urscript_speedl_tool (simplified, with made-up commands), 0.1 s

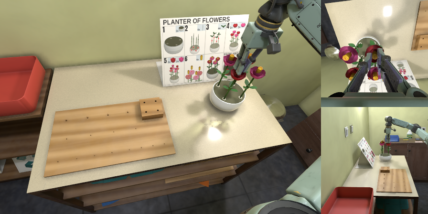R 306 383 459, 0 100 0, -99 0 -10, 13. Base. Camera 629, 5 81 59, 100 -6 0

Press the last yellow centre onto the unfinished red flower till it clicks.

speedl(in_tool([0.001, 0.001, -0.045, 0.00, 0.00, 0.00]), a=5)
rq_move(254)
set_base([0.000, 0.000, 0.00])
